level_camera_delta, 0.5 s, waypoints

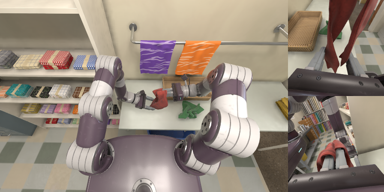R 85 541 363, -99 15 0, 2 15 99, 7. L 62 711 384, 87 50 -1, -10 15 -98, 56. Base. Head 0 57. Camera 881, 0 84 54, 100 0 0

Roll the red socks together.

R500500500500500500498 L500500495500500500463
